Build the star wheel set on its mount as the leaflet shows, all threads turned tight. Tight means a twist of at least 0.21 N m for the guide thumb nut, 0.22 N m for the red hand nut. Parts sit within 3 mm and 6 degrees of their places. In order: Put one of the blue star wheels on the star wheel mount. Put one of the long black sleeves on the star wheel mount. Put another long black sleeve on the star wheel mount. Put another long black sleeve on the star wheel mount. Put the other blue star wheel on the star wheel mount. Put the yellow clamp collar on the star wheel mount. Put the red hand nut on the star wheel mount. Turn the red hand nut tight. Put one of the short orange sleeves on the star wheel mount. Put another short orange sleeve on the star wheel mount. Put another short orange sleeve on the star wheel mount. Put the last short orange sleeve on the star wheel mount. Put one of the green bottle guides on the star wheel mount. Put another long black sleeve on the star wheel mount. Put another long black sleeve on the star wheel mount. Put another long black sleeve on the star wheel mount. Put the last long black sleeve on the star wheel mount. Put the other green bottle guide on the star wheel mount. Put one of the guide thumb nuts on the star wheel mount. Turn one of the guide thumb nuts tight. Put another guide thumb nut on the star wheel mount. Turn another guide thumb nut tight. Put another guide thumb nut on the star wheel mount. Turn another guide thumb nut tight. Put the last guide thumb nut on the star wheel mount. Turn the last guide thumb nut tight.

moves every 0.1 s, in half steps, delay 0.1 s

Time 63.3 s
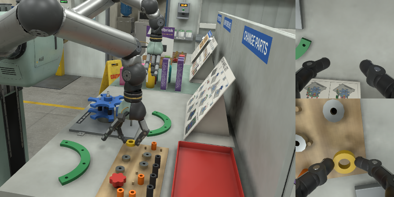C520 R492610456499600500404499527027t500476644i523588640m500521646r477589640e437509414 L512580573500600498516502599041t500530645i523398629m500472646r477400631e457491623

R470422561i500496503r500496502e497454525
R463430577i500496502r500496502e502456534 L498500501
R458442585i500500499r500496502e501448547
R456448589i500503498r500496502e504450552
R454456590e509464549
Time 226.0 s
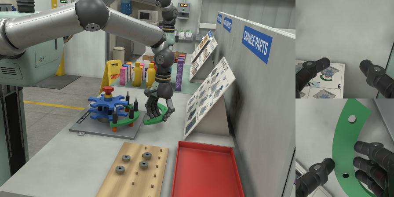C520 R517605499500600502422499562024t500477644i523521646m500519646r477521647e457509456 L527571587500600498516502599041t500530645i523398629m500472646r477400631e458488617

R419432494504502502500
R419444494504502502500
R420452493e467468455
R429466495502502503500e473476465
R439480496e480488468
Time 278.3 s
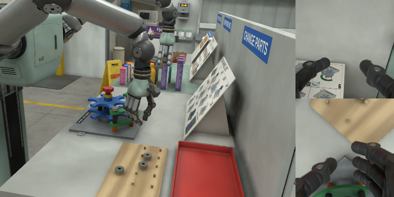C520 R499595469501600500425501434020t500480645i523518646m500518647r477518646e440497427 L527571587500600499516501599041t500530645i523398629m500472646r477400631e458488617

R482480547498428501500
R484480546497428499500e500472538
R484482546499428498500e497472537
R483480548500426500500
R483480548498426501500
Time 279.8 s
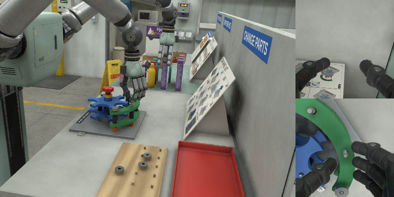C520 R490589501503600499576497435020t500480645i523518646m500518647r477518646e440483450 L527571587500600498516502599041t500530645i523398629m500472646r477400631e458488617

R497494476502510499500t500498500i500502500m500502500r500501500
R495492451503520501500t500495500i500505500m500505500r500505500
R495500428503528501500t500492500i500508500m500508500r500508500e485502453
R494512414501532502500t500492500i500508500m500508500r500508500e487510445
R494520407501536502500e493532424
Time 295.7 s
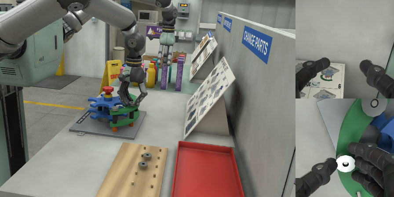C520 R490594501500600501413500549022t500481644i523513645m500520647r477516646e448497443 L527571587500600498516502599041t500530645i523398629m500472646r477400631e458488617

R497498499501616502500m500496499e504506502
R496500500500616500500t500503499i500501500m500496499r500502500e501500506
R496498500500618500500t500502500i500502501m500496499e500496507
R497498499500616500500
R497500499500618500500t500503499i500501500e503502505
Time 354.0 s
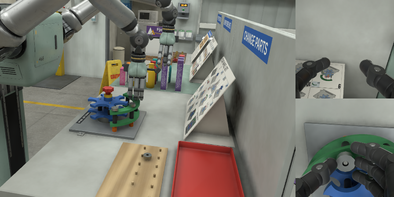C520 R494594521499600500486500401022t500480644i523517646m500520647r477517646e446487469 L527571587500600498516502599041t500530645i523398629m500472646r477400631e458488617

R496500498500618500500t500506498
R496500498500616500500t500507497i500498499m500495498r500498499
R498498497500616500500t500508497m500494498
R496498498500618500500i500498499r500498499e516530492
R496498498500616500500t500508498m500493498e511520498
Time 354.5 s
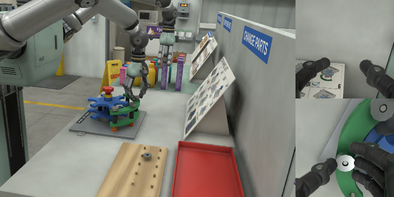C520 R494594521500600501405500468022t500481644i523515645m500520647r477516645e451495462 L527571587500600498516502599041t500530645i523398629m500472646r477400631e458488617

R496498498500618500500t500509498i500498500
R496498498500616500500m500492498r500499500
R494498499500618500500t500508497e509516499
R496500500500618500500t500506497i500501500m500494498e504506502
R496500500500618500500t500504499i500502501m500494499r500502501e500500504
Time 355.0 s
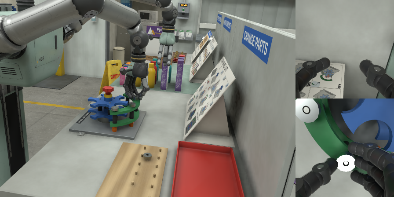C520 R494594521500600500428500570021t500482644i523513645m500521647r477514645e454501460 L527571587500600498516502599041t500530645i523398629m500472646r477400631e458488617

R496498500500616500500t500502499i500503501m500495499e502504503
R496498500500616500500e501502502
R497500499502616499500t500503499e501502502
R497500499502618499500m500496499r500501500e501504502
R497498499500618500500t500505499e503506501
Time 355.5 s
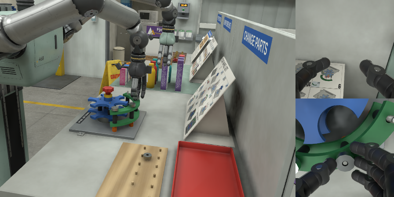C520 R494594521500600500529500596022t500480645i523516646m500520647r477516646e454501461 L527571587500600498516502599041t500530645i523398629m500472646r477400631e458488617

R497498499500618500500e502504503
R497500499500606500500t500504499e501502502
R497500499502564499500t500501500m500499500
R499498498502526499500t500499500m500501500
R499498498500506500500i500501500r500501500
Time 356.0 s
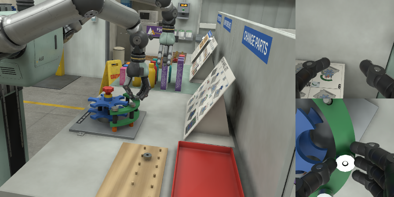C520 R493594521500600500595500532022t500480645i523516646m500520647r477517646e454501460 L527571587500600498516502599041t500530645i523398629m500472646r477400631e458488617

Rt500499500i500502500m500501500
R497500499t500499500i500502500m500501500r500502500
Rt500496500i500504500m500504500r500504500
Rt500495499i500504500r500504500
R496498498500496500500t500497499i500504500r500504500
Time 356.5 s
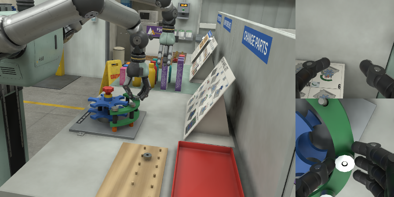C520 R494594521500600500596500530027t500477645i523519646m500522647r477519646e454502460 L527571587500600498516502599041t500530645i523398629m500472646r477400631e458488617

R496498498500460500500t500499500i500503501
R497498499500414500500i500503500r500503500e490480511
R497498499500390500500i500502500m500500499
R499498498500384500500e486472516
R499498498502382499500r500501501
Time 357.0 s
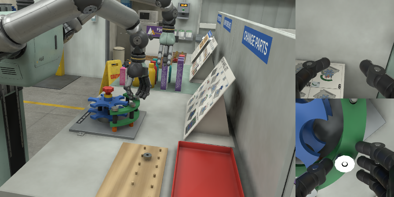C520 R493594521499600500567500574033t500474645i523523646m500525647r477524646e453498462 L527571587500600498516502599041t500530645i523398629m500472646r477400631e458488617

R498498497500382500500e484472517
R498498497500384500500
R497498499500384500500e483472522
R497498499500384500500
R497498499500382500500
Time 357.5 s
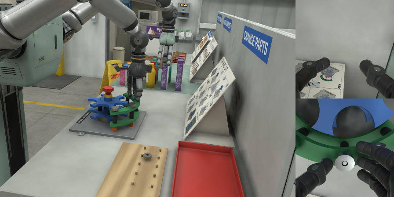C520 R494594521500600500465500594032t500475645i523524646m500525646r477525647e448490466 L527571587500600498516502599041t500530645i523398629m500472646r477400631e458488617

R497498499500384500500e481476526
R497498499502384499500
R496498498502382499500
R498498497500382500500e480480532
R499498498500384500500e486488527
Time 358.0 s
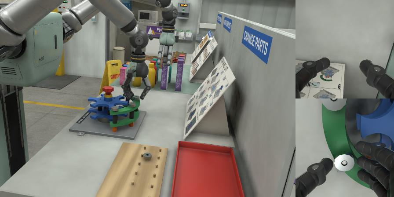C520 R494594521500600500401500511032t500475645i523524646m500525646r477525647e443483472 L527571587500600498516502599041t500530645i523398629m500472646r477400631e458488617

R497498499500386500500e498498508
R496498498500388500500e504504500
R498500497502388499500r500499500e502502503
R499498498502388499500t500504500i500497500m500497500r500496500e502502503
R497498499500390500500t500505500i500496500m500496500r500494500e504506500
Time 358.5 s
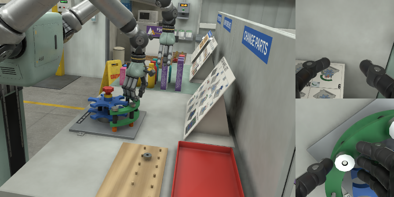C520 R494594521500600500443500418032t500475645i523524646m500525646r477524647e441481476 L527571587500600498516502599041t500530645i523398629m500472646r477400631e458488617

R497498499500390500500t500505500i500496500m500496500e504506500
R497498499500388500500i500496500m500496500e500502504
R499498498500410500500i500501500m500499500e502502503
R496500498500456500500t500505498i500499499m500498499r500498499
R496500498502512499500t500509497i500497499m500496499r500496498e518520477
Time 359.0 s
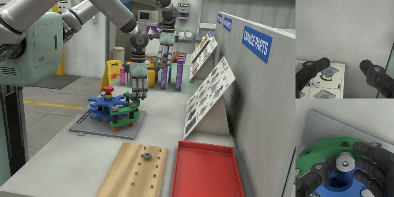C520 R494594521499600500537500407024t500479645i523519646m500521646r477519647e440481476 L527571587500600498516502599041t500530645i523398629m500472646r477400631e458488617

R496498498500566500500t500509496r500496498e531532462
R498498497500600500500t500509497i500496499m500494498r500496499
R498498497500616500500m500493498
R498498497500616500500i500498500r500498500
R498498497500616500500
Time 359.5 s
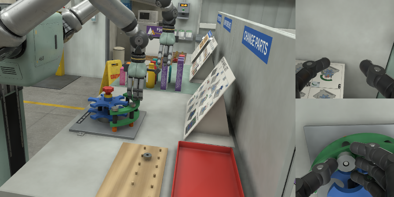C520 R494594522500600501477500403022t500482644i523516645m500521646r477514645e446487468 L527571587500600498516502599041t500530645i523398629m500472646r477400631e458488617

R498498497500618500500
R496498498498616501500t500507498
R495498496498618501500t500506498m500494499e516528492
R495498496500616500500i500501500m500495499r500501500
R496498498500618500500t500505499r500501501e510522494
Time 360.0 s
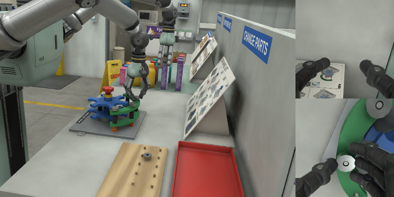C520 R494594521499600500403500475022t500481644i523515645m500521646r477513645e451495463 L527571587500600498516502599041t500530645i523398629m500472646r477400631e458488617

R494498499500616500500
R494498499500616500500t500504499i500501501m500496499r500501501
R497498499500616500500i500501501r500501500e512524497
R497500499500618500500t500503499i500502500m500497499e505508504
R496500500500618500500t500502499i500502500m500498499r500502500e501500506
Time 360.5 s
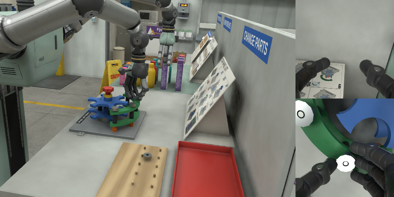C520 R494594521500600500435500576022t500481645i523516646m500521647r477514646e454501460 L527571587500600498516502599041t500530645i523398629m500472646r477400631e458488617

R496498500500616500500e502504503
R497498499500618500500m500497499r500501500e500500504
R497498499500618500500t500506498i500499500m500496499r500499500e501504502
R496498500500616500500t500508498i500497500m500495499r500497500e501502502
R497500499502618499500t500509497r500497499e503504501
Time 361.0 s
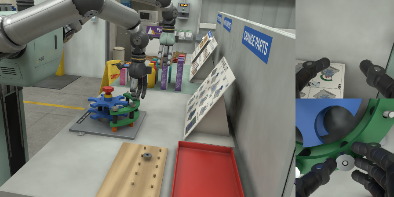C520 R494594521500600500538500592023t500480645i523518646m500521646r477516646e454501461 L527571587500600498516502599041t500530645i523398629m500472646r477400631e458488617

R497498499502618499500m500495499
R498498501500596500500t500504499i500500499m500497500r500499500e506516499
R500500500500554500500t500499500i500501500m500499500r500501501
R500498500499518498500i500502500m500500499r500502501e499496506
Rt500499500i500503501m500501500r500503501
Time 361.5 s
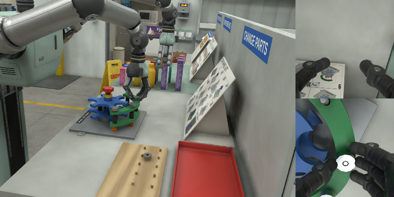C520 R493594521499600500596501529023t500480645i523516645m500521647r477513646e455503460 L527571587500600498516502599041t500530645i523398629m500472646r477400631e458488617

Rt500499500m500502500r500503500
Rt500499500i500503500m500502500r500503500
Rt500496500i500505500m500504500r500505500
Rt500496500i500504500m500503500r500504500
R497498499500486500500t500498500i500501500m500501500r500501500
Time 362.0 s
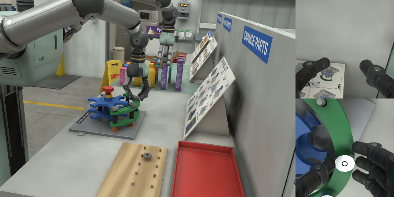C520 R494594521500600500596500527028t500477645i523520646m500523646r477518646e455502460 L527571587500600498516502599041t500530645i523398629m500472646r477400631e458488617

R496498498500444500500t500497500i500503500m500502500r500505500
R498498497500408500500i500504500m500501500r500506500e489478509
R499498498501394502500
R499498498500390500500e486472516
R499498498500390500500
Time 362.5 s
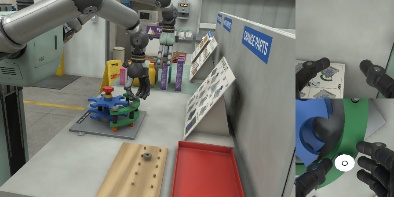C520 R494594521499600500565500576034t500473645i523525646m500526646r477525646e453499462 L527571587500600498516502599041t500530645i523398629m500472646r477400631e458488617

R499498498500390500500
R500498500502390499500e487476520
R498498501500390500500
R498498501500390500500
R497498502500392500500e484478524
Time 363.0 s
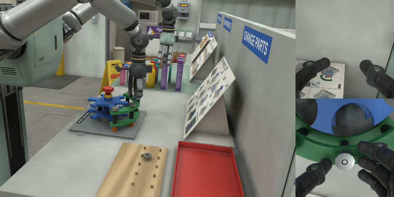C520 R494594521500600500468500595035t500473645i523526646m500526646r477526646e449491466 L527571587500600498516502599041t500530645i523398629m500472646r477400631e458488617

R497498502500394500500
R496498500500390500500e484478527
R494498499500390500500e489486516
R494498501502390499500e497496507
R493500500502392499500e501500502
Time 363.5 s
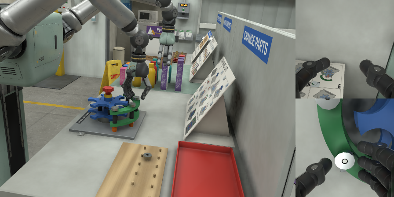C520 R494594522500600500402500521035t500473645i523526646m500526646r477526646e444485472 L527571587500600498516502599041t500530645i523398629m500472646r477400631e458488617

R493498497500390500500e501502502
R493498497500390500500e499500503
R492498498500392500500e499500503
R492498495500392500500e502500499
R494500494500390500500e504504495
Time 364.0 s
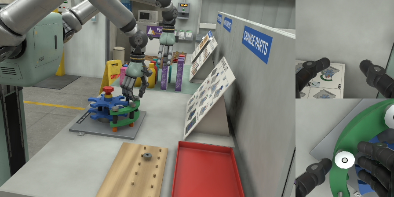C520 R493594522500600500431500427035t500473645i523526646m500526646r477526646e443484472 L527571587500600498516502599041t500530645i523398629m500472646r477400631e458488617

R495500492500388500500
R495500492500390500500t500503499i500499500m500498500r500498500e497498499
R496496493502390499500t500506499i500495500m500494500r500495500e504504491
R497498492502404499500t500510500i500492500m500491500r500492500e502502496
R499500494500446500500t500510500i500489500m500489500r500490500e500500504
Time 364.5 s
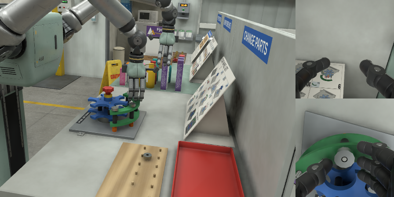C520 R492594521500600500527500404031t500475645i523524646m500524646r477524646e443483471 L527571587500600498516502599041t500530645i523398629m500472646r477400631e458488617

Rt500503500i500499500m500499500r500499500
Rt500507497i500499499m500497498r500498499
Rt500514493i500497498m500492496r500496498
Rt500516492i500494497m500490496r500493497
Rt500516493i500494498m500489497
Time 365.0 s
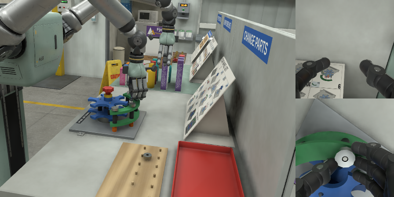C520 R492595520499600500549500413020t500482644i523517645m500519646r477516645e443483471 L527571587500600498516502599041t500530645i523398629m500472646r477400631e458488617

Rm500488496r500496499
R501496497500504500500t500517493i500493499m500486496r500496500
R499496498500516500500m500485496r500497500
R498498501502550499500t500517493i500493498m500485495r500497499
R499498503502580499500t500518492i500492497m500484495
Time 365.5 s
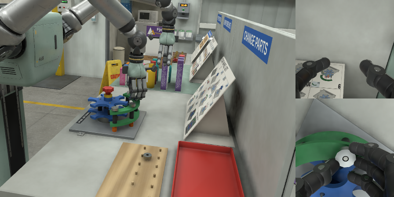C520 R491595521499600500545500411018t500484643i523515645m500519646r477509644e443483471 L527571587500600498516502599041t500530645i523398629m500472646r477400631e458488617

R499498503500596500500r500498499
R499498503500600500500
R502498503500604500500
R501498502500604500500
R503498501500600500500
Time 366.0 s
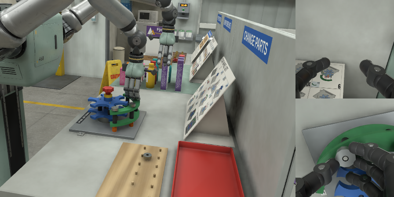C520 R492595522499600500462500407017t500484644i523514645m500519647r477507643e448489467 L527571587500600498516502599041t500530645i523398629m500472646r477400631e458488617

R503498501500602500500
R503498498500602500500e514524496
R503498498500602500500
R502498496499600498500
R502498496500598500500
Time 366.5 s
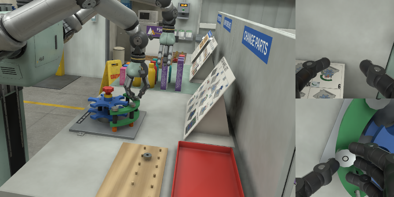C520 R493595524499600500403500476017t500484644i523514645m500519647r477507642e452496464 L527571587500600498516502599041t500530645i523398629m500472646r477400631e458488617

R501498494500580500500
R500498496500566500500
R500498496500562500500e506510501
R497498495500562500500e499496506
R497498495499562498500
